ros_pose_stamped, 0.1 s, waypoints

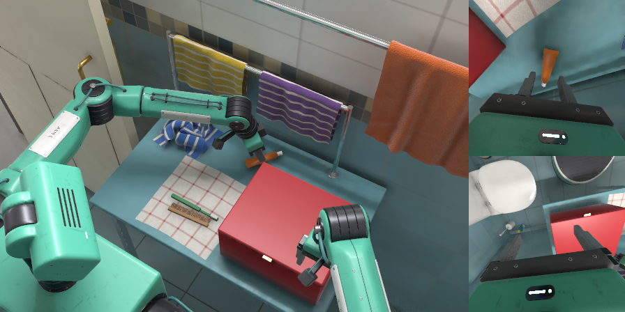R 361 -407 307, 0 0 -100, 0 100 0, 110. L 707 -44 62, 23 -19 -96, 63 78 0, 47. Base. Camera -87 -480 1328, 48 31 -82, 53 -85 -1
right_pose: {position: {x: 0.3607, y: -0.4068, z: 0.3073}, orientation: {x: 0.001, y: -1.000, z: -0.001, w: 0.001}}
right_gripper: {position: 0.1100}
left_pose: {position: {x: 0.7072, y: -0.0443, z: 0.0623}, orientation: {x: 0.330, y: 0.932, z: -0.052, w: 0.140}}
left_gripper: {position: 0.0474}
base: {forward: 0.0000, left: 0.0000, turn_left: 0.000}

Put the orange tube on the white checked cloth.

right_pose: {position: {x: 0.3605, y: -0.4071, z: 0.3070}, orientation: {x: 0.001, y: -1.000, z: -0.001, w: 0.001}}
left_pose: {position: {x: 0.7094, y: -0.0454, z: 0.0622}, orientation: {x: 0.329, y: 0.932, z: -0.051, w: 0.143}}
base: {forward: 0.0000, left: -0.0008, turn_left: 0.000}
